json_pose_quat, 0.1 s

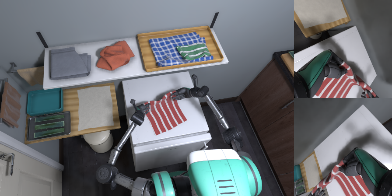R 642 -22 148, 4 93 -37, 63 -31 -71, 0, tips 15 39 125, 22 50 125, 4 49 126, -13 47 121, -28 49 109. L 594 162 145, 48 -80 -37, -40 -57 72, 0, tips 15 -39 125, 22 -51 126, 4 -48 126, -12 -47 122, -28 -49 109. Base. Camera 18 328 1360, 45 -12 -88, -19 -98 4
{"right": {"position": [0.642, -0.022, 0.148], "rotation": [0.523, -0.785, -0.264, -0.202], "gripper": 0.000, "thumb": [0.015, 0.039, 0.125], "index": [0.022, 0.050, 0.125], "middle": [0.004, 0.049, 0.126], "ring": [-0.013, 0.047, 0.121], "little": [-0.028, 0.049, 0.109]}, "left": {"position": [0.594, 0.162, 0.145], "rotation": [0.462, 0.824, -0.060, 0.322], "gripper": 0.000, "thumb": [0.015, -0.039, 0.125], "index": [0.022, -0.051, 0.126], "middle": [0.004, -0.048, 0.126], "ring": [-0.012, -0.047, 0.122], "little": [-0.028, -0.049, 0.109]}, "base": [0.000, 0.000, 0.000]}

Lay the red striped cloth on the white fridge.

{"right": {"position": [0.640, -0.023, 0.147], "thumb": [0.016, 0.054, 0.120], "index": [0.021, 0.041, 0.122], "middle": [0.004, 0.045, 0.124], "ring": [-0.013, 0.048, 0.122], "little": [-0.028, 0.050, 0.109]}, "left": {"position": [0.592, 0.161, 0.145], "thumb": [0.016, -0.052, 0.121], "index": [0.021, -0.043, 0.123], "middle": [0.005, -0.044, 0.124]}}
